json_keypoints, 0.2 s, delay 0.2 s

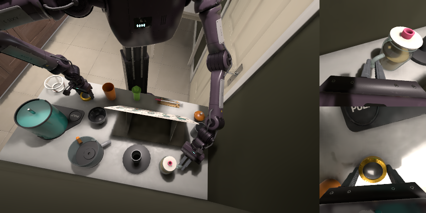R 12 -362 780, 0 1 -100, -64 -77 0, 75. L 612 16 814, 40 -68 -61, -86 -51 0, 11. Base. Camera 610 -202 1606, -40 27 -88, 37 92 11
{"right": {"points": [11.7, -362.3, 899.9, 42.2, -325.3, 780.1, -18.7, -397.9, 779.7]}, "left": {"points": [564.2, 97.8, 887.7, 598.8, 7.9, 814.4, 625.6, 23.8, 814.3]}, "base": [0.0, 0.0, 0.000]}

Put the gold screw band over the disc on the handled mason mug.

{"right": {"points": [50.2, -363.8, 952.0, 77.6, -330.4, 832.2, 23.0, -395.7, 831.8]}, "left": {"points": [563.8, 97.7, 887.6, 603.6, 10.9, 814.1, 620.9, 21.1, 814.2]}, "base": [0.1, -0.1, 0.000]}
